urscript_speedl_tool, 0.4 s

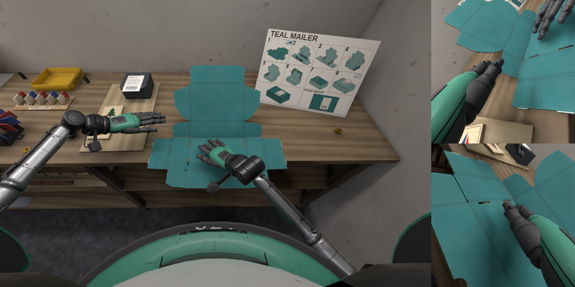R 2 580 291, -7 99 11, -57 -13 81, 25, tips 55 104 74, 27 143 97, 4 144 112, -18 145 97, -40 124 84. L -274 533 395, 20 97 13, -79 24 -56, 29, tips 56 -104 75, 27 -143 96, 4 -153 102, -17 -145 98, -39 -120 88. Base. Head -1 55. Camera 1438, 0 82 57, 100 0 0

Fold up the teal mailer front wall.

speedl(in_tool([-0.105, -0.050, -0.039, 0.28, 0.04, -0.57]), a=5) # right
rq_move(178) # right
set_thumb([0.000, 0.000, 0.000]) # right
set_index([0.000, 0.000, 0.000]) # right
set_middle([0.001, 0.022, -0.021]) # right
set_ring([0.000, 0.000, 0.000]) # right
set_little([0.000, 0.000, 0.000]) # right
speedl(in_tool([0.202, 0.117, -0.002, -0.06, 0.01, 0.05]), a=5) # left
rq_move(176) # left
set_thumb([0.000, 0.000, 0.000]) # left
set_index([0.000, 0.000, 0.000]) # left
set_middle([0.000, 0.000, 0.000]) # left
set_ring([0.000, 0.000, 0.000]) # left
set_little([0.000, 0.000, 0.000]) # left
set_base([0.000, 0.000, 0.000])
set_head([0.00, 0.00])
